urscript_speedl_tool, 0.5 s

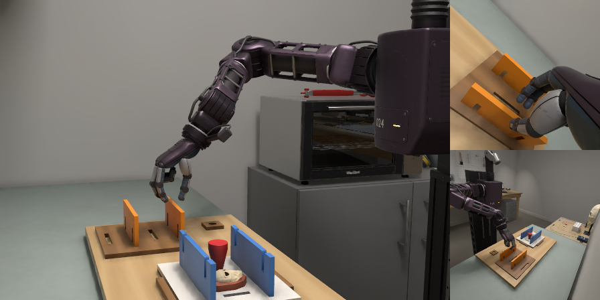R -105 247 1066, 0 100 0, -95 0 -32, 22, tips 12 22 105, 20 56 105, 5 57 105, -8 34 55, -18 32 50. Base. Camera 356, 0 14 99, 100 0 0

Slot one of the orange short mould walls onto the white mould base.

speedl(in_tool([0.000, -0.004, 0.045, 0.00, 0.00, 0.00]), a=5)
rq_move(187)
set_thumb([0.000, 0.000, 0.000])
set_index([0.000, 0.000, 0.000])
set_middle([0.000, 0.000, 0.000])
set_ring([0.000, 0.000, 0.000])
set_little([0.000, 0.000, 0.000])
set_base([0.000, 0.000, 0.000])
